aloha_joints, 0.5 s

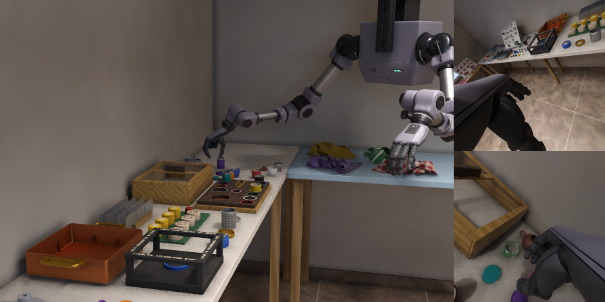R joints 16 30 69 6 -58 42, 522 -586 104, -1 1 -100, 71 -71 -1, 35, tips 15 22 125, 23 72 126, 5 72 126, -11 40 66, -27 38 59. L joints 25 25 92 25 -80 1, 592 425 246, 0 0 -100, -100 0 0, 96, tips 15 12 123, 26 -105 124, 5 -106 125, -16 -106 122, -40 -102 103. Torso joints 612. Base. Camera 2035 1323 628, -63 -75 -20, -77 64 0
[0.437, 0.439, 1.607, 0.437, -1.395, 0.016, 1.00, 0.015, 0.012, 0.123, 0.026, -0.105, 0.124, 0.005, -0.106, 0.125, -0.016, -0.106, 0.122, -0.040, -0.102, 0.103, 0.272, 0.530, 1.203, 0.100, -1.015, 0.731, 0.37, 0.015, 0.022, 0.125, 0.023, 0.072, 0.126, 0.005, 0.072, 0.126, -0.011, 0.040, 0.066, -0.027, 0.038, 0.059, 0.612, 0.000, 0.000, 0.000]

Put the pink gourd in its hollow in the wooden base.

[0.437, 0.439, 1.608, 0.436, -1.395, 0.016, 1.00, 0.015, 0.012, 0.123, 0.026, -0.105, 0.124, 0.005, -0.106, 0.125, -0.016, -0.106, 0.122, -0.040, -0.102, 0.103, 0.331, 0.607, 0.931, 0.245, -0.786, 0.573, 0.36, 0.015, 0.022, 0.125, 0.023, 0.072, 0.126, 0.005, 0.072, 0.126, -0.011, 0.040, 0.066, -0.027, 0.037, 0.059, 0.612, 0.000, 0.000, 0.000]
